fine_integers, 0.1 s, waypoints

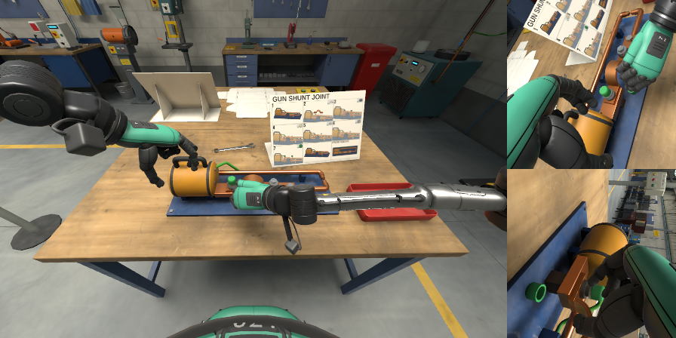R 418 23 100, 76 9 -65, -12 99 0, 24, tips 15 19 124, 15 73 125, 6 43 74, -10 40 66, -21 39 60. L 365 172 251, -1 0 -100, -72 70 0, 60, tips 15 -9 124, 24 -84 126, 6 -84 125, -10 -40 66, -21 -39 60. Base. Head 0 42. Camera 103 0 521, 71 0 -70, 0 -100 0
41826,2309,10023,-1338,22702,645,2415,1503,1894,12450,1543,7306,12508,604,4313,7408,-980,4015,6615,-2079,3904,5966,36492,17161,25105,12177,-28858,10,6048,1460,-864,12420,2421,-8425,12560,609,-8399,12525,-1022,-4021,6630,-2140,-3892,5961,0,0,0,10,7338

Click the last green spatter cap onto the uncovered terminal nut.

41844,2188,6230,-1351,22688,633,2321,1491,1973,12448,1543,7406,12508,599,4293,7398,-967,4056,6537,-2102,3887,5930,36541,17117,25074,12173,-28880,6,5984,1467,-875,12423,2419,-8444,12560,635,-8387,12519,-1028,-4048,6597,-2144,-3935,5923,41,-59,4,0,7289
